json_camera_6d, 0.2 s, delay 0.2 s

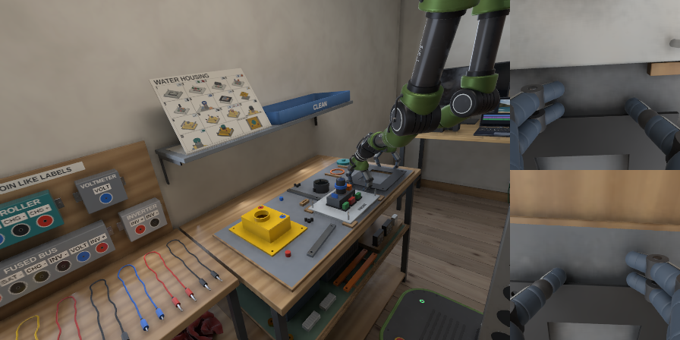R 726 -20 1324, 16 92 35, 75 12 -65, 59, tips 0 -37 145, 12 38 147, -12 39 147. L 506 76 1172, 15 93 34, -54 -21 81, 59, tips 0 39 146, 12 -38 147, -12 -38 147. Base. Camera 586, -16 -92 -35
{"right": {"position": [0.726, -0.020, 1.324], "rotation": [0.637, -0.372, 0.675, 0.754, 0.117, -0.647], "gripper": 0.059, "thumb": [0.000, -0.037, 0.145], "index": [0.012, 0.038, 0.147], "middle": [-0.012, 0.039, 0.147]}, "left": {"position": [0.506, 0.076, 1.172], "rotation": [-0.827, 0.305, -0.472, -0.542, -0.212, 0.813], "gripper": 0.059, "thumb": [0.000, 0.039, 0.146], "index": [0.012, -0.038, 0.147], "middle": [-0.012, -0.038, 0.147]}, "base": [0.000, 0.000, 0.000]}

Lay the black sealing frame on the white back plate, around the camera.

{"right": {"position": [0.720, -0.022, 1.317], "rotation": [0.634, -0.363, 0.683, 0.758, 0.114, -0.643], "gripper": 0.063, "thumb": [0.000, -0.044, 0.146], "index": [0.012, 0.038, 0.147], "middle": [-0.012, 0.036, 0.147]}, "left": {"position": [0.511, 0.067, 1.174], "rotation": [-0.832, 0.311, -0.460, -0.533, -0.215, 0.818], "gripper": 0.061, "thumb": [0.000, 0.041, 0.146], "index": [0.012, -0.038, 0.147], "middle": [-0.012, -0.038, 0.147]}, "base": [0.000, 0.000, 0.000]}
